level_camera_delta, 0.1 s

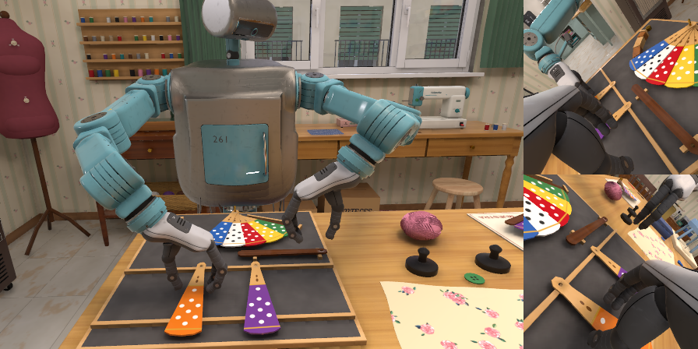R -122 351 486, 0 100 0, 100 0 2, 42, tips 15 18 125, 21 75 126, 4 76 125. L 92 283 535, 0 100 1, 100 0 3, 42, tips 15 -18 124, 21 -75 125, 4 -76 125. Base. Camera 385, 0 30 95, 100 1 0

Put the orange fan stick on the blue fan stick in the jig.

R500511500500501500501t500500500i500500500m500500500 L500500500500500500501t500500500i500500500m500500500 B500500500
